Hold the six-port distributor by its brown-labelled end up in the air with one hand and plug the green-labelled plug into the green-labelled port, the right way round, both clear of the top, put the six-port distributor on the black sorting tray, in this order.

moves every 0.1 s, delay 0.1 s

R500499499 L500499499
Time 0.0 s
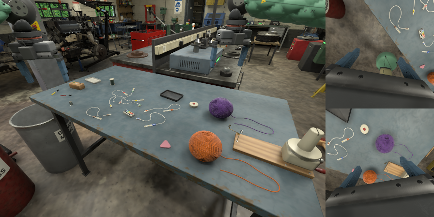C534 R567547400500600500599500513110e662511320 L399554376500600500599500513110e323517277

Re496495502
Re495488499
Re494482496
Re494481495
Re493481496
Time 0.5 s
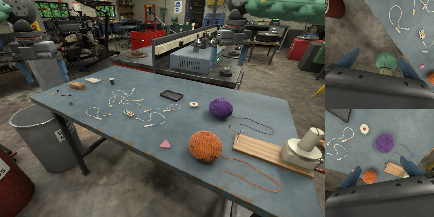C534 R566547400500600500599500513110e662507318 L399554376500600500599500513110e323517277

Re494485497
hold
hold
hold
R495502502501501503460 L505502502500502500460
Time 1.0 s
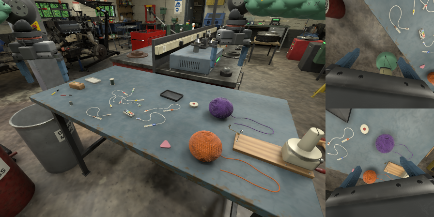C534 R567547400500600500599500513110e660501316 L399554377500600500599500513110e323517277

R488505505502503506460 L511505506500504500460
R478511511504506510460 L520511513500508500460
R469515517505508514500e496509512 L528515519500511500460
R460521522506510519460e496513515 L536521524500514500460
R454523525507511523460e496518517 L541524528501517500464
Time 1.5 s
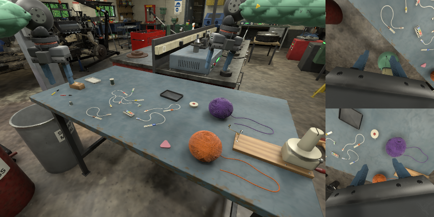C534 R558551405487599505599512506070e660504319 L406558382500600499600500503060e327517284

R452525525507511525474e496522518 L544526530501518500500
R452524525506511525500e495523519 L545526531501518500500
R453524526504511525500e493525522 L542524529501517500500
R450525527504511527500e491529525 L542524528500517500500
R449526528503510528500e489532527 L541524529500517499500
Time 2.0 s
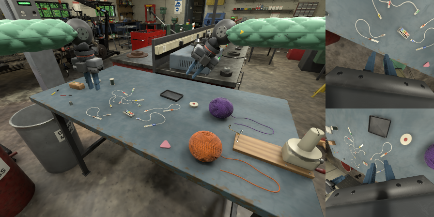C534 R532565420448583520583554489024e658513326 L429573399499600500595500470024e340518306

R450525527503509527500e486532528 L543525530501517499500
R455522524502508524500 L542525529501517500500
R462518519502507521500 L541524528501517500500e539512539
R473512514501505516500 L541523528501517500500e540512537
R482507509501503511500 L541525528501517500500e541515536
